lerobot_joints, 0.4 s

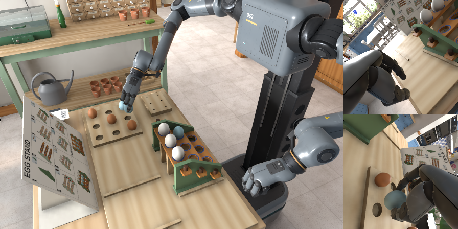R joints 36 73 -66 106 41 -18 5, 605 -245 106, 38 -10 -92, 56 82 14, 23, tips 16 18 123, 26 71 125, 6 44 68, -13 40 60. L joints -41 73 13 130 60 -33 7, 432 389 154, 13 -4 -99, -94 32 -13, 10, tips 17 -27 123, 25 -64 125, 6 -44 75, -13 -40 66. Torso joints 739. Base. Camera 840 681 812, -34 -69 -63, -89 45 -2
{"right_j1.pos": 36.0, "right_j2.pos": 73.0, "right_j3.pos": -65.6, "right_j4.pos": 106.3, "right_j5.pos": 41.0, "right_j6.pos": -17.9, "right_j7.pos": 5.1, "right_grip.pos": 24, "right_thumb_x.pos": 15.7, "right_thumb_y.pos": 18.3, "right_thumb_z.pos": 123.3, "right_index_x.pos": 25.7, "right_index_y.pos": 70.9, "right_index_z.pos": 125.3, "right_middle_x.pos": 5.6, "right_middle_y.pos": 44.3, "right_middle_z.pos": 68.0, "right_ring_x.pos": -13.3, "right_ring_y.pos": 40.3, "right_ring_z.pos": 59.8, "left_j1.pos": -40.7, "left_j2.pos": 72.6, "left_j3.pos": 13.2, "left_j4.pos": 130.0, "left_j5.pos": 59.7, "left_j6.pos": -32.8, "left_j7.pos": 7.3, "left_grip.pos": 10, "left_thumb_x.pos": 17.4, "left_thumb_y.pos": -27.4, "left_thumb_z.pos": 123.4, "left_index_x.pos": 25.1, "left_index_y.pos": -64.4, "left_index_z.pos": 124.7, "left_middle_x.pos": 5.6, "left_middle_y.pos": -43.6, "left_middle_z.pos": 74.8, "left_ring_x.pos": -13.1, "left_ring_y.pos": -40.0, "left_ring_z.pos": 66.5, "t1.pos": 739.0, "forward.pos": 0.0, "left.pos": 0.0, "turn_left.pos": 0.0}

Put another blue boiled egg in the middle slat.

{"right_j1.pos": 35.7, "right_j2.pos": 77.4, "right_j3.pos": -60.4, "right_j4.pos": 123.0, "right_j5.pos": 34.3, "right_j6.pos": -30.3, "right_j7.pos": 16.6, "right_grip.pos": 8, "right_thumb_x.pos": 18.6, "right_thumb_y.pos": 29.4, "right_thumb_z.pos": 122.3, "right_index_x.pos": 24.7, "right_index_y.pos": 59.7, "right_index_z.pos": 122.4, "right_middle_x.pos": 5.6, "right_middle_y.pos": 44.3, "right_middle_z.pos": 64.0, "right_ring_x.pos": -13.2, "right_ring_y.pos": 41.3, "right_ring_z.pos": 57.3, "left_j1.pos": -40.8, "left_j2.pos": 72.7, "left_j3.pos": 13.4, "left_j4.pos": 130.1, "left_j5.pos": 59.8, "left_j6.pos": -32.9, "left_j7.pos": 7.3, "left_grip.pos": 10, "left_thumb_x.pos": 17.6, "left_thumb_y.pos": -27.1, "left_thumb_z.pos": 123.4, "left_index_x.pos": 24.8, "left_index_y.pos": -65.0, "left_index_z.pos": 124.7, "left_middle_x.pos": 5.6, "left_middle_y.pos": -43.6, "left_middle_z.pos": 74.9, "left_ring_x.pos": -13.2, "left_ring_y.pos": -40.0, "left_ring_z.pos": 66.6, "t1.pos": 738.3, "forward.pos": 0.0, "left.pos": 0.0, "turn_left.pos": 0.0}
